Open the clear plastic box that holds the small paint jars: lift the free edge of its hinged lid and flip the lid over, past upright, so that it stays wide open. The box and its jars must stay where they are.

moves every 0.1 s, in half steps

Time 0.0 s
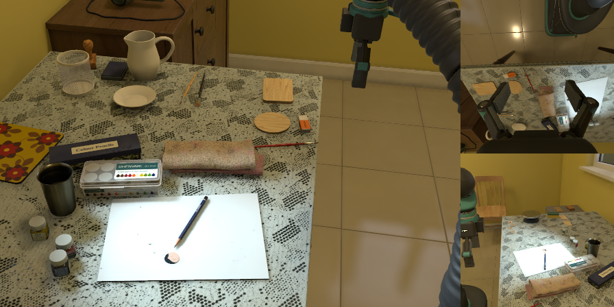C537 R561622481500600500482500402096e601612407

hold
R500504500
R500516500e500516500
R500532500e500534500
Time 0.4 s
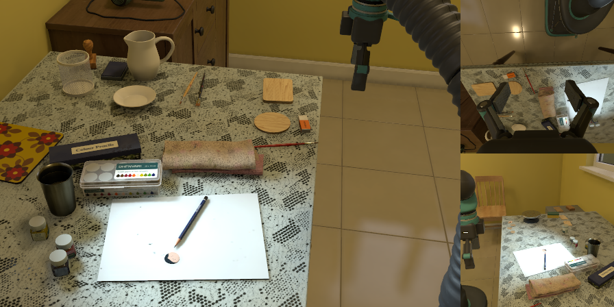C537 R561625481500600500482500402096e601613406

R500546500e502544499
R500552500e502544495
R500550500e501542497
R500544500e501542497
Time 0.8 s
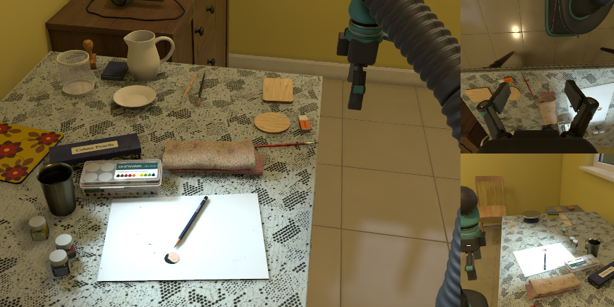C537 R561635481500600500482500402096e601622406

R500540500e500542500
R500540500e500542500
R500540500e500542500
R500538500e499542503
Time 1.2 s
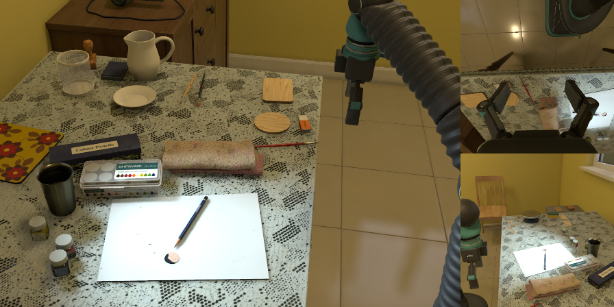C537 R561644481500600500482500402096e601631406

R500530500e496542506
R500516500e496528506
hold
hold
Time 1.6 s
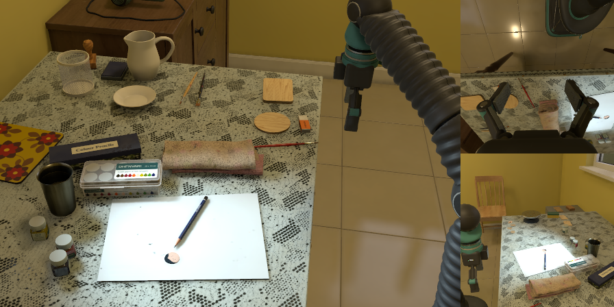C537 R561647481500600500482500402096e601637407

hold
hold
R468504494501514508460
R437508488500528517460
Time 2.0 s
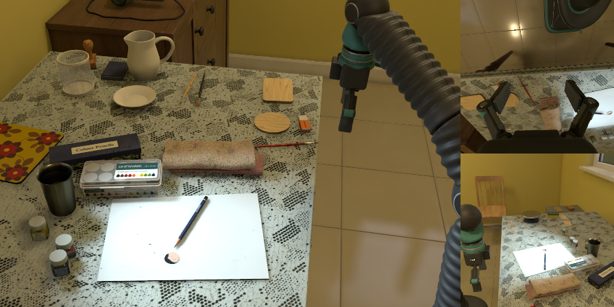C537 R556647480496600500476500403096e601637406

R412510484496540525460
R401510483494550532460
R396512481488554534460
R400514479485556535473
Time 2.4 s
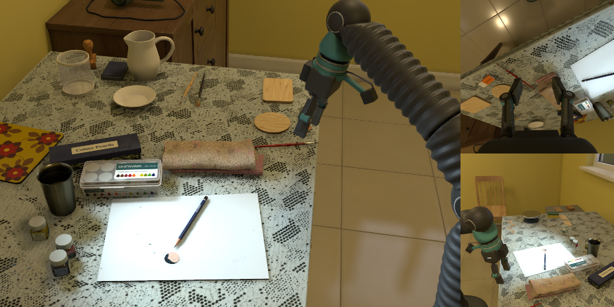C537 R536650476475597500444486418052e600637405

R403514483478556535500
R407512483474558534500
R410514484467558533500
R414514483462560532500
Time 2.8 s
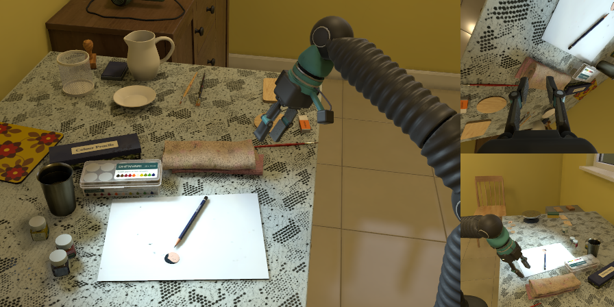C537 R516653472453588496423457453033e600637404

R416516484458560531500
R421516485455560530500
R423516486450560528500
R428516487446558527500
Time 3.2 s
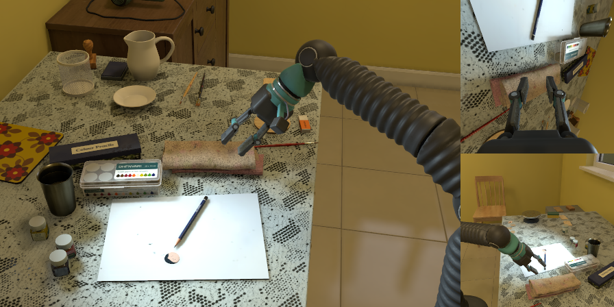C537 R499657469434575493425435507033e600636403

R432518487441558526500
R437518488439558525500
R439518489436558522500
R442520490431556522500
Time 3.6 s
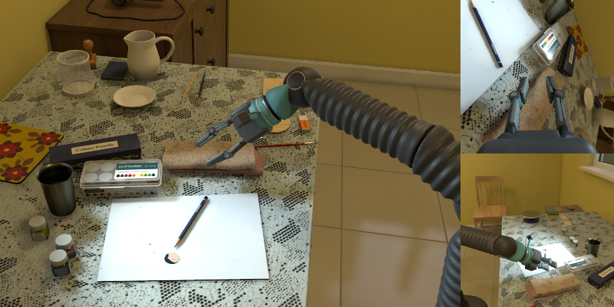C537 R486661467420559493451441564033e600636402

R446522491429556520500
R451522494428554518500
R459520493434550516500
R466518495441542514500
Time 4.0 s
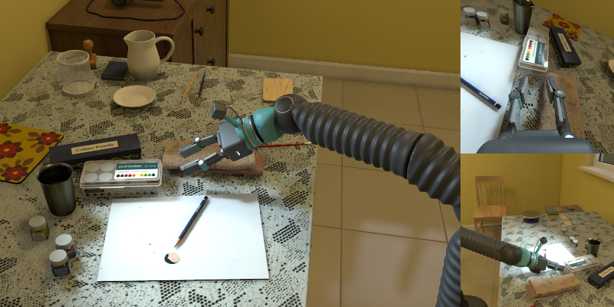C537 R476665465412547499488479597033e600636402

R475512496453532512500
R482510498467522509500
R491506499482514504500
hold
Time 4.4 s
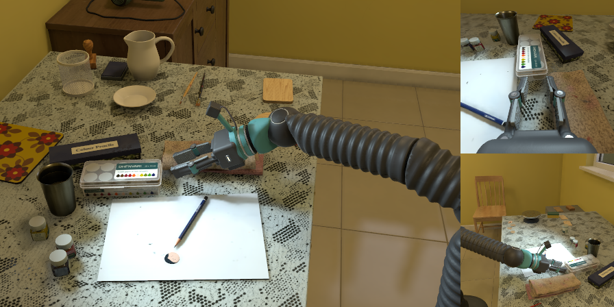C537 R473667465410543503503500600033e600636402

R500500500498502501500
hold
hold
R487522492
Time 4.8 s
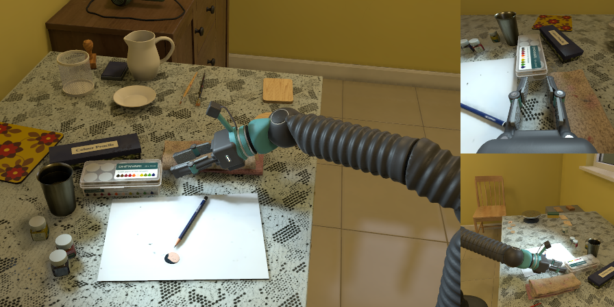C537 R473667465409542503503500600033e600636402

R475544483500498500500
R478544486
R490524495500500500540
R498512501500500500540
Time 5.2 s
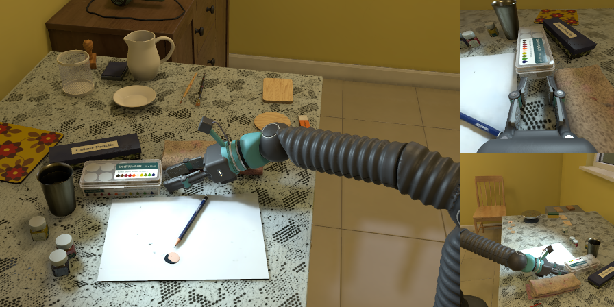C537 R469675463409542502503500600033e598637403

R500504500500500500540
R500500500500500500540
R500500500500500500533
hold
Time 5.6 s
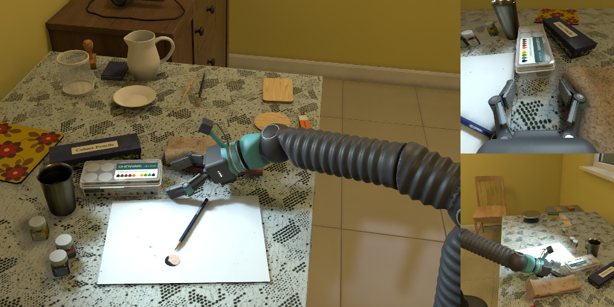C537 R469675463409542502503500600077e597637403

hold
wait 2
R489502499
R478504499500498500500
R477504500
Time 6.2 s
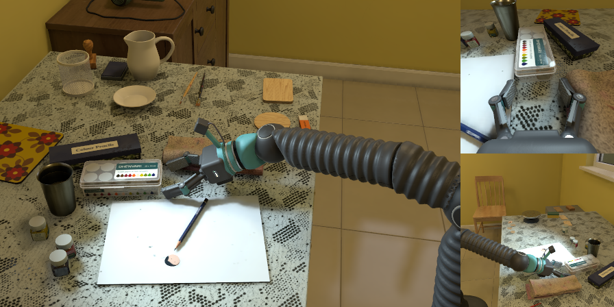C537 R466676462409542501502500600077e596637404

R482502502
R489502504
hold
hold
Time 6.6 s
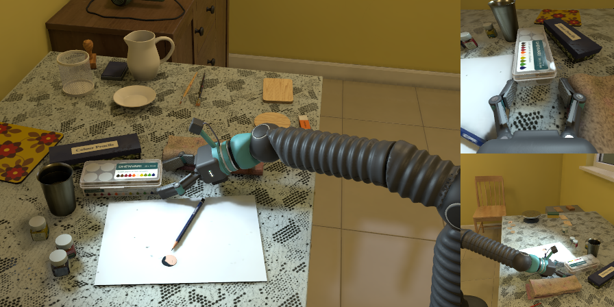C537 R464676463409542501502500600077e594637405

R500500500500500500494
hold
hold
hold
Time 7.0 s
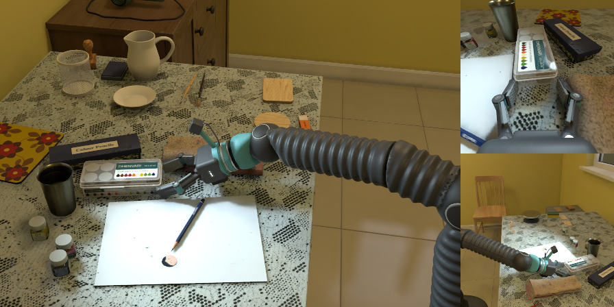C537 R464676463409542501502500600071e594637405

hold
R491500499
R485500499
R487500500500504500500
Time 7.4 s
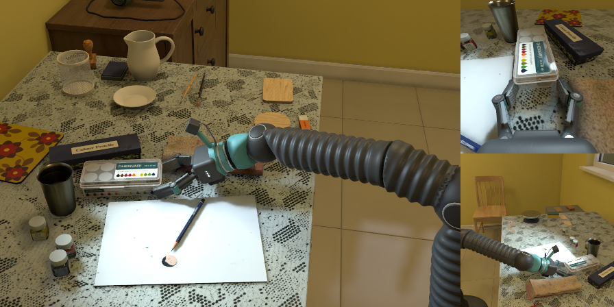C537 R462676463409542502502500600071e593637406

R496498499500506500500
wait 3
R500500500500500500460
R500500500500500500460
R500500500500500500460
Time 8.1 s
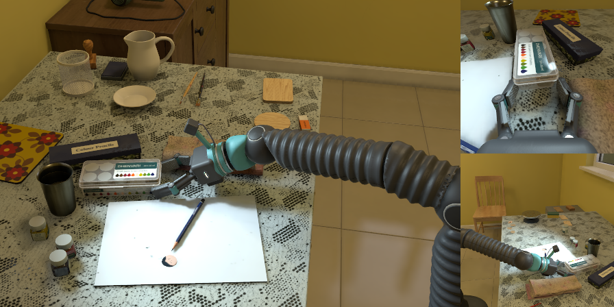C537 R462676463409542504504500600071e593637406

hold
hold
R500500500500500500490
R500500500500500500490
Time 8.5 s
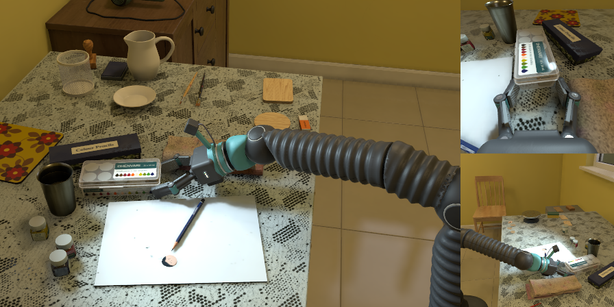C537 R462676463409542504504500600067e593637405

R500500500500500500490
hold
hold
hold
hold
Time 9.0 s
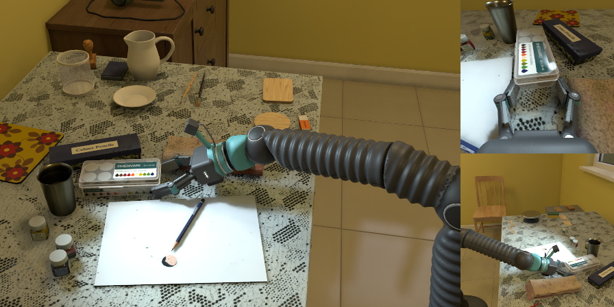C537 R462676463409542504504500600067e593637405

R499498498499504485500
R501498497498508471500
R504496499498510463500
R504498501496510457500
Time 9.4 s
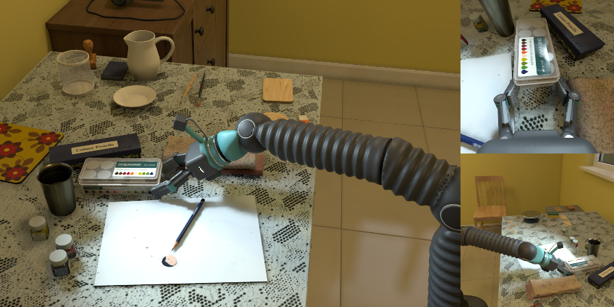C537 R462675462420559507509500600067e591638406

R503498501494510453500
R503498501494510451500
R503500501492504458500
R501500502491496474500
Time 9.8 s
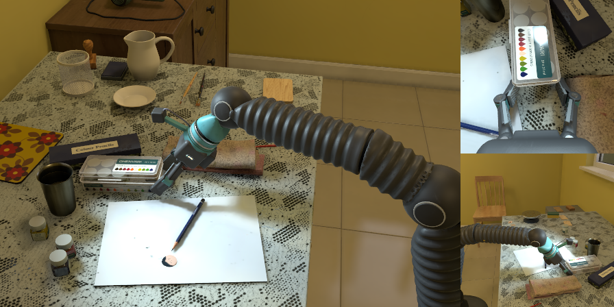C537 R463674462440580506513503599067e582640410

R498500501489488487500
R497500497485484494500
R499502496482484496500
R501500497482488498510
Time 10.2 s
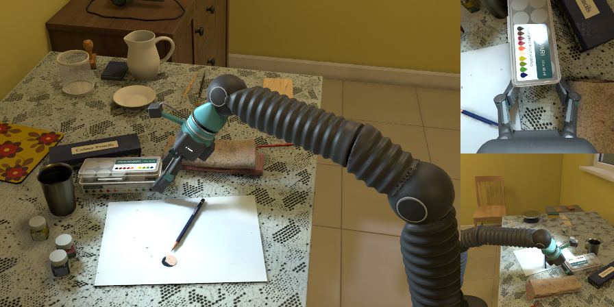C537 R463673462442581493504512599067e577642415

R499500498489492498504
hold
R499502498497498497500
hold
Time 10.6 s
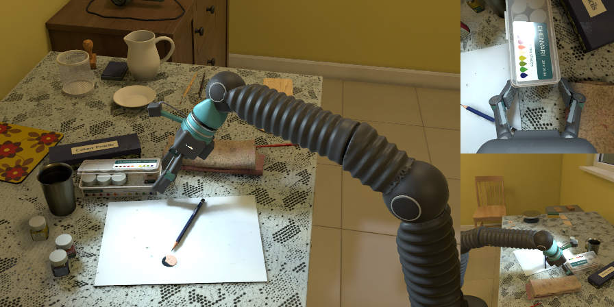C537 R463673462443581488502516599072e576643416

R500500500499500498500
hold
hold
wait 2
R506492500
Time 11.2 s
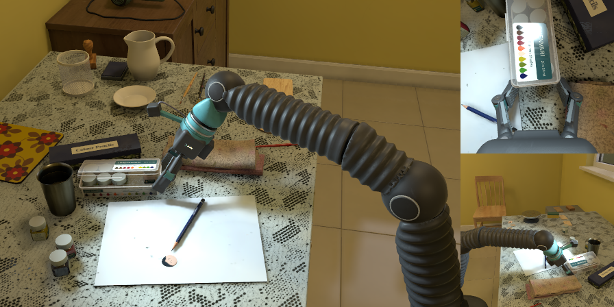C537 R463673462443582488502516599071e575643416

R511484502
R508482512
R503484520
R500476525
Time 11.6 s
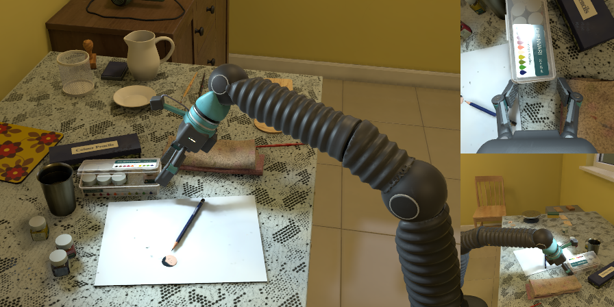C537 R465670464443582488502516599071e575643417

R499466528
R499462534
R497466541
R494478549
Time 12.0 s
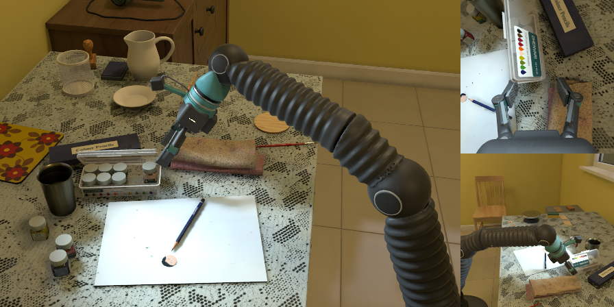C537 R464662471443582488502516599071e570646423

R490492552
R486508551
R486516551
R489514548
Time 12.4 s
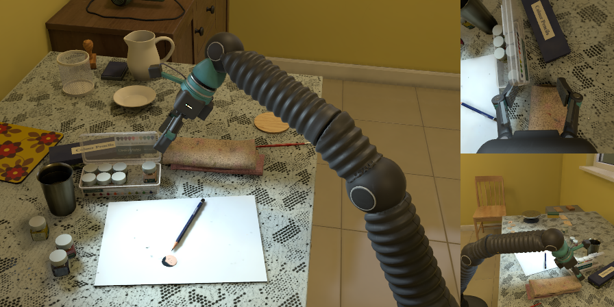C537 R462663482444582488502516599071e563652432

R495508542
R498504526
hold
hold
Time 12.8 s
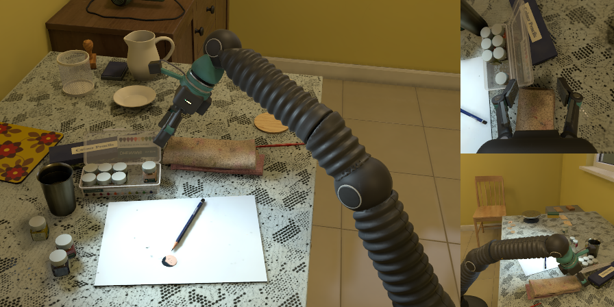C537 R461664488443582488502516599071e560656437

hold
R516476497500500500524
R532450493
R549432488
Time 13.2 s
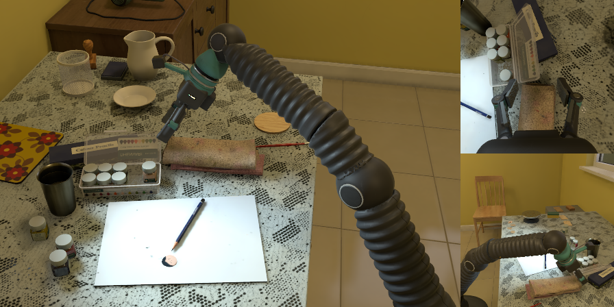C537 R465659488443581488502516599074e561655437

R557432487
R559434486
R549444488
R529468492
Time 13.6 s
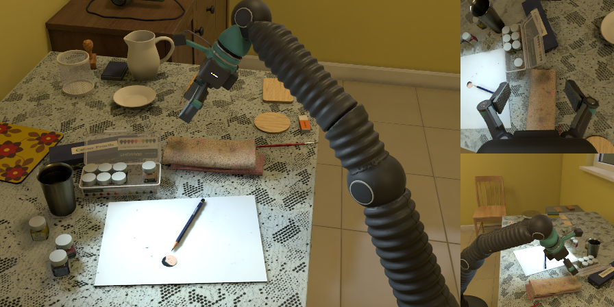C537 R476645485443581488502516599095e566653436

hold
hold
R500500500
hold
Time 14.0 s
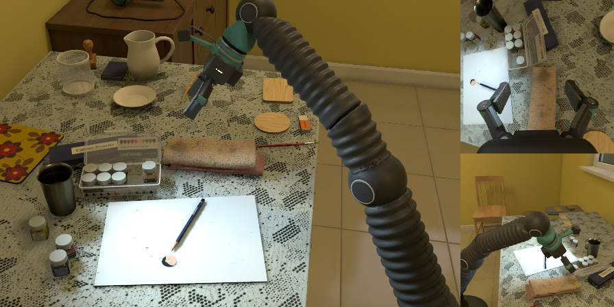C537 R477644484443582488502516599095e566653436

hold
hold
hold
hold
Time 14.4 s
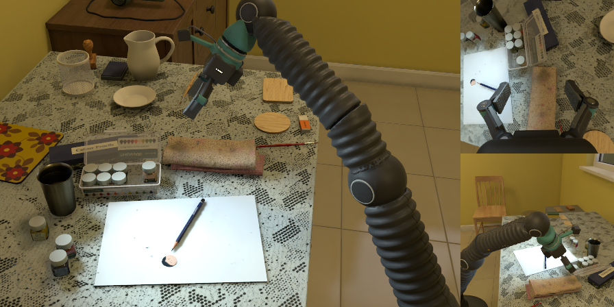C537 R477644485443582488502516599095e566653436

done
